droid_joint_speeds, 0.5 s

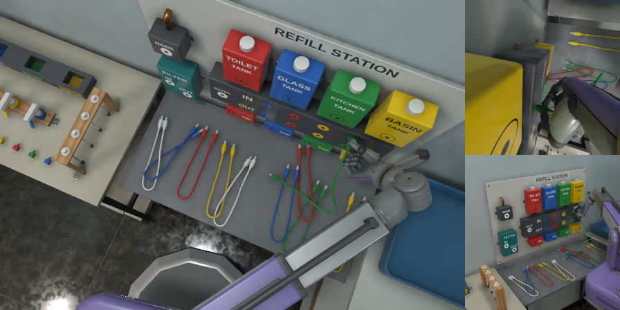R joints 45 92 189 42 -92 89, 656 -351 1049, 66 73 -19, -10 -16 -98, 0, tips 12 37 104, 19 58 103, 7 32 70, -7 29 64, -17 31 56. Torso joints 667. Base. Camera 308 -129 2017, 25 6 -97, 23 -97 -1

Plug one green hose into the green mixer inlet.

[0.02, 0.00, -0.009, 0.03, 0.00, -0.09, 0.99, -0.015, -0.048, 0.042, -0.011, 0.046, 0.042, 0.000, 0.000, 0.000, 0.000, 0.000, 0.000, 0.000, 0.000, 0.000, 0.000, 0.001, 0.000, 0.001]
